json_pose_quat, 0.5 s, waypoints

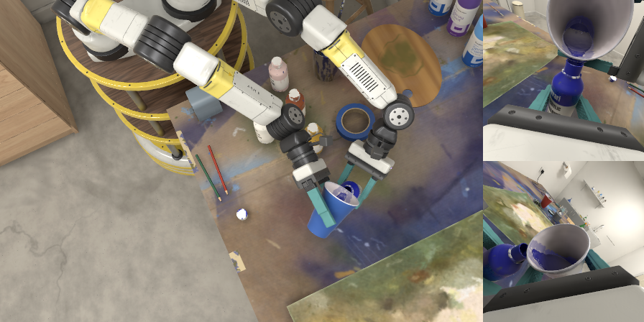R 877 206 208, 96 3 -26, 25 -47 85, 78. L 824 273 112, 38 -68 -63, -88 -48 -1, 53. Camera 1140 37 1517, -36 2 -93, 40 91 -14
{"right": {"position": [0.877, 0.206, 0.208], "rotation": [0.301, 0.677, 0.416, 0.527], "gripper": 0.078}, "left": {"position": [0.824, 0.273, 0.112], "rotation": [0.214, 0.776, -0.461, 0.372], "gripper": 0.053}}

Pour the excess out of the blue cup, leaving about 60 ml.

{"right": {"position": [0.876, 0.207, 0.216], "rotation": [0.339, 0.651, 0.432, 0.524], "gripper": 0.077}, "left": {"position": [0.824, 0.273, 0.113], "gripper": 0.048}}
